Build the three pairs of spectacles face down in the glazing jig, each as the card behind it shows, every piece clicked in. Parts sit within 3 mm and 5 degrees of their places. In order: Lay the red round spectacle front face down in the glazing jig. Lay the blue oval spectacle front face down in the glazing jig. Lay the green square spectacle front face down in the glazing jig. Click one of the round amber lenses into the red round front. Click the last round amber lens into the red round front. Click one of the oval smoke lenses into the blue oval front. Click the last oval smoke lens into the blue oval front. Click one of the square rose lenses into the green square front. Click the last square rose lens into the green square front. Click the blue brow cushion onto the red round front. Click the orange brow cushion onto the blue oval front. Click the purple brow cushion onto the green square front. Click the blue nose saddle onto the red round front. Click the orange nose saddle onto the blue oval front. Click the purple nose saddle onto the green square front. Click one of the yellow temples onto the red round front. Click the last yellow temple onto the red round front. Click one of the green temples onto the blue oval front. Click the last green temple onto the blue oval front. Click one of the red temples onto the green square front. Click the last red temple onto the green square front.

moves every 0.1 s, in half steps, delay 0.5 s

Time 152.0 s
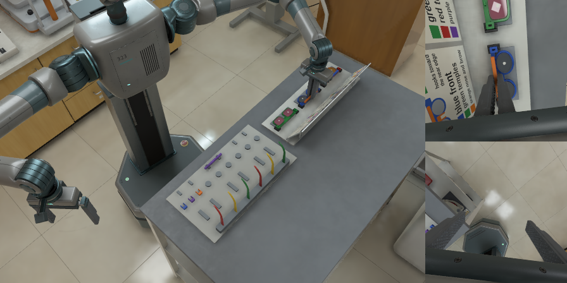C555 R377763370501600500400501505128e299712402 L585820537500600500427500568006e549731611

L499498503
L499496503500502500500
hold
L498496501
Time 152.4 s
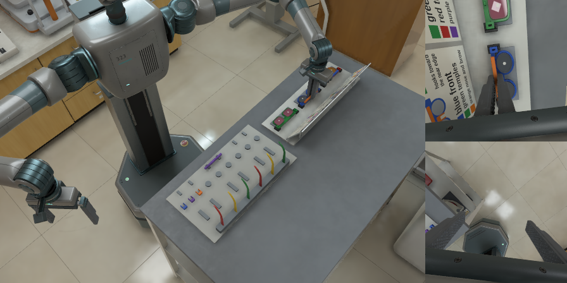C555 R377763370501600500400501505128e300712401 L585820537500600500427500568006e549731611

hold
L497496502
hold
L498498501
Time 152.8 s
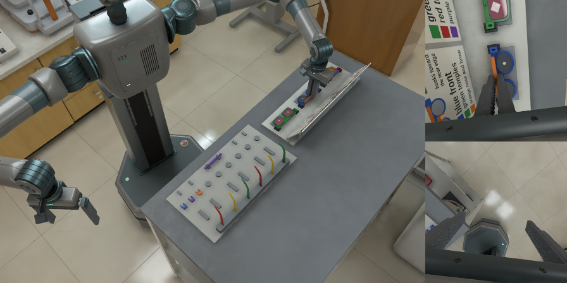C555 R377763370501600500400500505128e300712401 L585820537500600500427499569006e549731611

L498506501
L498514501
L498526501
L498534501
L498538501
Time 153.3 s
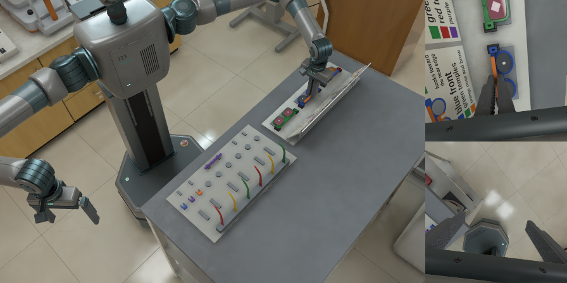C555 R377763370501600500400501505128e299712402 L585820537500600500428500569006e549731612

L498534501
L498516501
L498500501
L498496501
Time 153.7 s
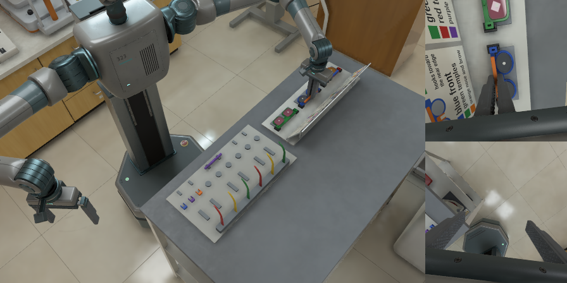C555 R377763370501600500400501505128e300712402 L585820537500600501428500569006e549731611

L498494501
hold
hold
hold
